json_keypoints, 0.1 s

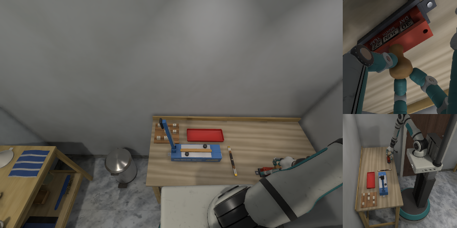R 329 -442 102, 32 -4 -95, 95 -3 32, 24, tips 0 -19 144, 100 -33 140, 12 17 146, -11 17 145, -97 -32 142. Base. Camera 17 182 1004, 62 -1 -78, -2 -100 0
{"arm": {"points": [290.6, -437.2, 215.6, 307.9, -440.8, 94.9, 349.7, -442.2, 109.0], "thumb": [0.0, -18.8, 144.3], "index": [99.8, -32.6, 140.1], "middle": [12.3, 17.4, 145.6], "ring": [-11.3, 16.6, 145.2], "little": [-96.8, -31.5, 142.0]}, "base": [0.0, 0.0, 0.000]}

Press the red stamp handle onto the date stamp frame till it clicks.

{"arm": {"points": [285.4, -438.5, 210.7, 312.6, -441.0, 92.9, 340.4, -441.8, 103.1], "thumb": [0.0, 16.2, 116.3], "index": [100.4, -32.8, 139.8], "middle": [-9.7, -14.6, 114.7], "ring": [10.5, -11.5, 118.2], "little": [-99.2, -32.2, 140.3]}}
